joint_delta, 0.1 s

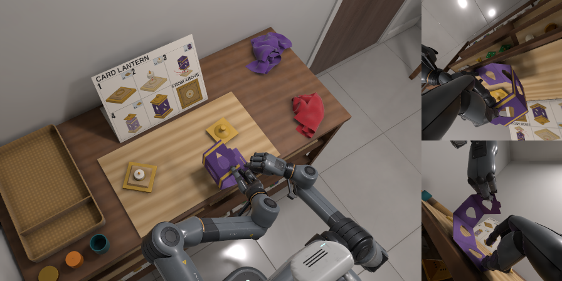R joints -28 28 4 106 -45 38 70, 466 -285 895, 69 41 -59, 50 32 81, 15, tips 16 21 125, 25 61 125, 6 44 75, -13 40 67. L joints 98 19 -101 119 23 -76 -28, 463 -181 1015, 99 -11 -2, 7 49 87, 0, tips 17 -38 123, 24 -50 125, 6 -51 124, -14 -43 57. Torso joints 647. Camera 188 289 2239, 30 -35 -89, -65 -75 8

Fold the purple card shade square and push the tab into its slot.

R522557524446539587512502t499499500i500501500m500500500r500500500 L506481489487528485476500t505475489i499515493m500508496r500500500
